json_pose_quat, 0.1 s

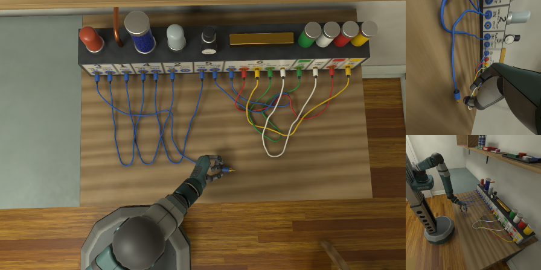R 434 -408 49, 0 -72 -69, 100 -5 5, 10, tips 15 29 124, 15 65 125, 6 44 74. Base. Camera 385 -340 1276, 13 -1 -99, -3 -100 1
{"arm": {"position": [0.434, -0.408, 0.049], "rotation": [0.285, 0.673, 0.628, -0.268], "gripper": 0.010, "thumb": [0.015, 0.029, 0.124], "index": [0.015, 0.065, 0.125], "middle": [0.006, 0.044, 0.074]}, "base": [0.000, 0.000, 0.000]}

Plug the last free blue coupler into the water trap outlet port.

{"arm": {"position": [0.434, -0.408, 0.043], "rotation": [0.287, 0.675, 0.625, -0.267], "middle": [0.006, 0.044, 0.075]}}
